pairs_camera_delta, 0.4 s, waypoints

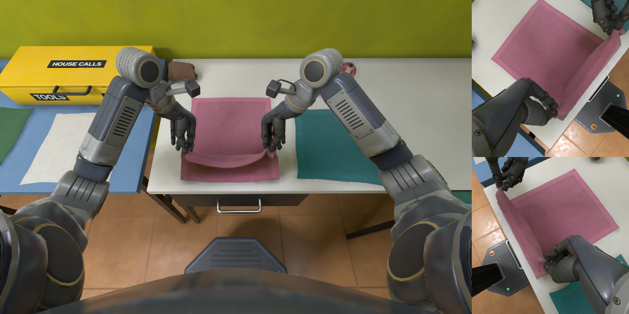R 103 -24 598, 1 92 38, -53 -32 79, 0, tips 20 47 121, 21 60 127, 4 52 124, -13 49 122, -27 51 109. L -137 -24 595, -1 92 38, -35 36 -87, 0, tips 16 -41 125, 22 -53 126, 8 -52 126, -13 -47 122, -28 -49 110. Base. Head 0 62. Camera 1399, 0 -47 -88

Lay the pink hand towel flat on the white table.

R: position x=+1 y=-18 z=+36 rotation rx=-13.8 ry=+1.2 rz=+0.4 thumb thumb_x=+1 thumb_y=+30 thumb_z=-19 index index_x=-1 index_y=-28 index_z=-12 middle middle_x=+1 middle_y=-8 middle_z=-4 ring ring_x=+0 ring_y=+1 ring_z=+0 little little_x=+0 little_y=+1 little_z=+0 | L: position x=-1 y=-18 z=+36 rotation rx=-13.9 ry=-3.9 rz=-1.5 thumb thumb_x=+5 thumb_y=-41 thumb_z=-25 index index_x=-4 index_y=+26 index_z=-13 middle middle_x=-3 middle_y=+12 middle_z=-7 ring ring_x=+0 ring_y=+0 ring_z=+0 little little_x=+0 little_y=+0 little_z=+0 | base forward=+0 left=+0 turn_left=+0.1 | head pan=+0.0 tilt=-0.1
